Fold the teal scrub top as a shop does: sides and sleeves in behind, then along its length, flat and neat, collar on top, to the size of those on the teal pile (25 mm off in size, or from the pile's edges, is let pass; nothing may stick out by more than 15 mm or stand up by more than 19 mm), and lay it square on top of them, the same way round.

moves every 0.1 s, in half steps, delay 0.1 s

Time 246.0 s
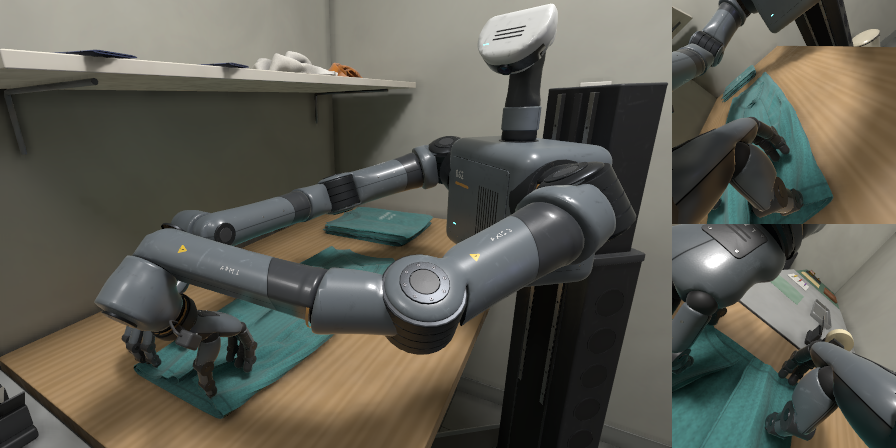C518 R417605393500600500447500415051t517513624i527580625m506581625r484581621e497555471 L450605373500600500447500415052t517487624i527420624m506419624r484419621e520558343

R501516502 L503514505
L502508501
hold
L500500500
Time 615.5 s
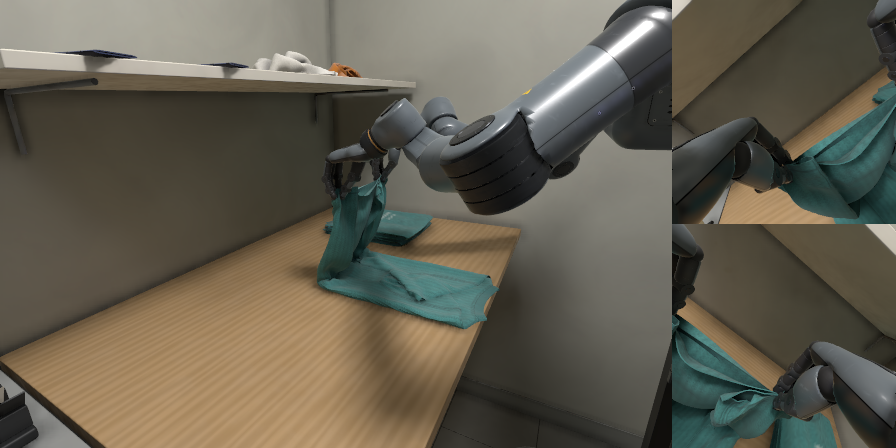C518 R526549503476596515419472551000t516537624i524552625m506553627r487548621e642540496 L499549460477596515582527449000t515459624i524446626m506447626r487452621e541519350

hold
hold
hold
hold
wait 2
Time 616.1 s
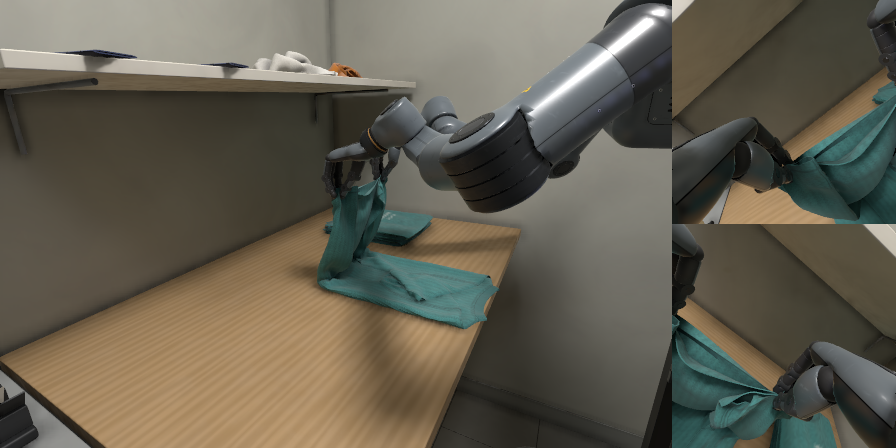C518 R526549503476596515419472551000t516537624i524552625m506553627r487548621e642540496 L499549460477596515582527449000t515459624i524446626m506447626r487452621e540519350

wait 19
R513498493501500502500 L512500491501500502500
R527496483503502503500 L527500483503502505500
R537496476504502507500 L537500476504500507500
R542496472504500509500 L542498472504500507500
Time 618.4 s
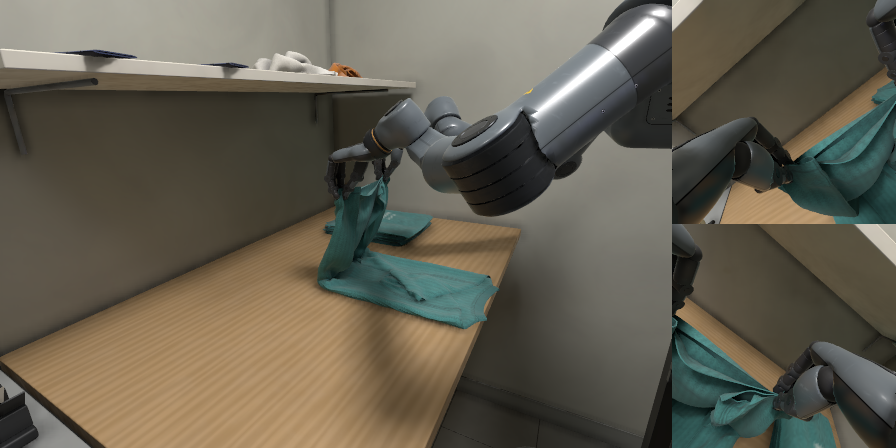C518 R528549501475596516419471551000t516537624i524552625m506553627r487548621e644541496 L501549459475596516581529449000t515459624i524446626m506447626r487452621e542519347

R546500471506498507500 L546498469504500509500
R550500470506500507500 L550500468504500509500
R552500468504500509500 L554502467506500509500e525506460
R555502465507500511500 L555502465506500509500e526504458
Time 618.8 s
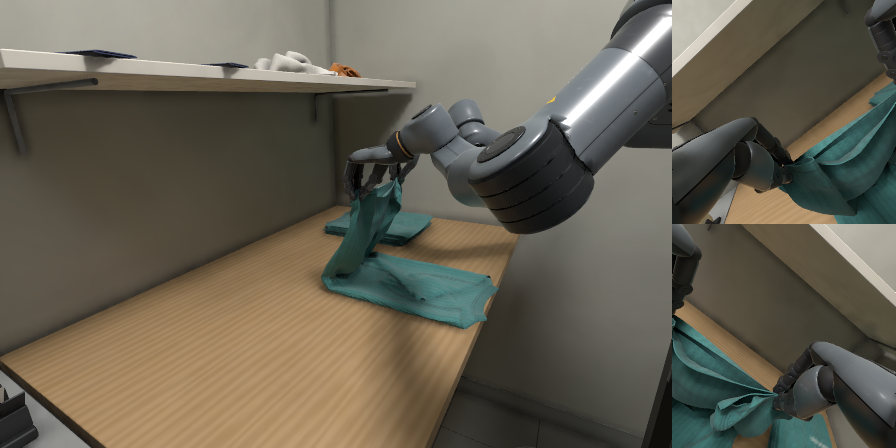C518 R538549495470593519421464550000t516537624i524552625m506553627r487548621e655544493 L511549452469593519579536450000t515459624i524446626m506447626r487452621e547522340

R556508463507500511500 L556508463507500511500e531508459
R558518462507500511500e570500484 L558518462505500511500e535510460
R559530464507500511500e576494482 L558532462505500511500e539510461
R557542465507500511500e577490478 L559542464507500511500e544510462
